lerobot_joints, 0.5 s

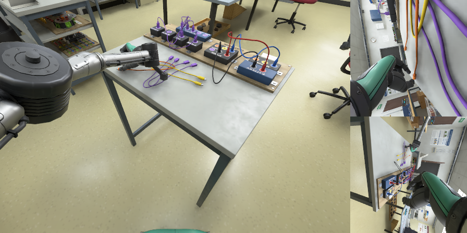R joints 93 100 -69 108 124 -50 -97, 518 -419 223, 76 -14 -64, 18 98 -1, 13, tips 15 27 124, 15 67 125, 6 43 74, -10 40 66, -21 39 59. L joints 98 4 -121 39 42 -67 38, 755 223 23, 9 82 -56, -100 7 -5, 9, tips 15 -31 124, 15 -65 125, 6 -44 74, -10 -40 66, -21 -39 59. Torso joints 198. Base. Head 0 40. Camera 162 0 400, 64 0 -77, 0 -100 0
{"right_j1.pos": 92.9, "right_j2.pos": 99.9, "right_j3.pos": -68.9, "right_j4.pos": 107.6, "right_j5.pos": 124.0, "right_j6.pos": -49.8, "right_j7.pos": -97.0, "right_grip.pos": 14, "right_thumb_x.pos": 15.2, "right_thumb_y.pos": 26.9, "right_thumb_z.pos": 124.4, "right_index_x.pos": 15.0, "right_index_y.pos": 66.5, "right_index_z.pos": 125.2, "right_middle_x.pos": 6.1, "right_middle_y.pos": 43.5, "right_middle_z.pos": 74.2, "right_ring_x.pos": -9.9, "right_ring_y.pos": 40.3, "right_ring_z.pos": 66.1, "right_little_x.pos": -21.4, "right_little_y.pos": 38.5, "right_little_z.pos": 59.2, "left_j1.pos": 98.1, "left_j2.pos": 4.2, "left_j3.pos": -120.7, "left_j4.pos": 39.4, "left_j5.pos": 42.2, "left_j6.pos": -67.5, "left_j7.pos": 38.1, "left_grip.pos": 9, "left_thumb_x.pos": 15.1, "left_thumb_y.pos": -30.6, "left_thumb_z.pos": 123.8, "left_index_x.pos": 15.5, "left_index_y.pos": -65.1, "left_index_z.pos": 124.7, "left_middle_x.pos": 6.3, "left_middle_y.pos": -43.6, "left_middle_z.pos": 73.7, "left_ring_x.pos": -9.7, "left_ring_y.pos": -40.0, "left_ring_z.pos": 65.6, "left_little_x.pos": -21.4, "left_little_y.pos": -38.8, "left_little_z.pos": 59.2, "t1.pos": 198.5, "forward.pos": 0.0, "left.pos": 0.0, "turn_left.pos": 0.0, "pan.pos": 0.0, "tilt.pos": 39.9}

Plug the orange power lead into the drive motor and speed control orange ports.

{"right_j1.pos": 92.9, "right_j2.pos": 99.7, "right_j3.pos": -68.9, "right_j4.pos": 107.5, "right_j5.pos": 123.8, "right_j6.pos": -49.8, "right_j7.pos": -96.8, "right_grip.pos": 14, "right_thumb_x.pos": 15.0, "right_thumb_y.pos": 26.4, "right_thumb_z.pos": 124.1, "right_index_x.pos": 14.7, "right_index_y.pos": 66.6, "right_index_z.pos": 125.2, "right_middle_x.pos": 5.7, "right_middle_y.pos": 43.6, "right_middle_z.pos": 73.6, "right_ring_x.pos": -10.2, "right_ring_y.pos": 40.5, "right_ring_z.pos": 65.3, "right_little_x.pos": -21.0, "right_little_y.pos": 38.6, "right_little_z.pos": 59.0, "left_j1.pos": 96.1, "left_j2.pos": 3.8, "left_j3.pos": -120.9, "left_j4.pos": 37.6, "left_j5.pos": 41.1, "left_j6.pos": -65.6, "left_j7.pos": 38.6, "left_grip.pos": 6, "left_thumb_x.pos": 14.9, "left_thumb_y.pos": -28.7, "left_thumb_z.pos": 124.0, "left_index_x.pos": 15.1, "left_index_y.pos": -64.4, "left_index_z.pos": 125.0, "left_middle_x.pos": 6.0, "left_middle_y.pos": -43.5, "left_middle_z.pos": 74.8, "left_ring_x.pos": -9.8, "left_ring_y.pos": -39.7, "left_ring_z.pos": 65.8, "left_little_x.pos": -21.3, "left_little_y.pos": -39.6, "left_little_z.pos": 59.3, "t1.pos": 198.3, "forward.pos": 0.1, "left.pos": 0.1, "turn_left.pos": 0.0, "pan.pos": 0.2, "tilt.pos": 39.8}
